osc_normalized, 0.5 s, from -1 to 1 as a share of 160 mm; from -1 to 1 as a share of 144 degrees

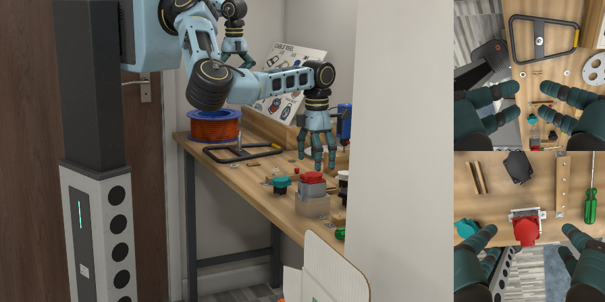R 237 -508 149, 1 -2 -100, -48 -87 1, 87, tips 19 -51 131, 19 52 131, -19 52 131, -19 -52 131. L 439 -15 290, 0 1 -100, 89 -46 0, 22, tips 19 19 109, 19 -19 109, -19 -19 109, -19 19 109. Base. Camera -914 -1341 575, 68 68 -28, 71 -71 -1

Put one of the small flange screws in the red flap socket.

[-0.043, -0.439, -0.135, 0.004, 0.002, -0.182, 0.30, 0.000, 0.124, -0.128, 0.000, -0.123, -0.125, 0.000, -0.122, -0.126, 0.000, 0.121, -0.127, 0.000, 0.000, 0.000, 0.000, 0.000, 0.000, 0.60, 0.000, 0.000, 0.000, 0.000, 0.000, 0.000, 0.000, 0.000, 0.000, 0.000, 0.000, 0.000, 0.000, 0.000, 0.000]
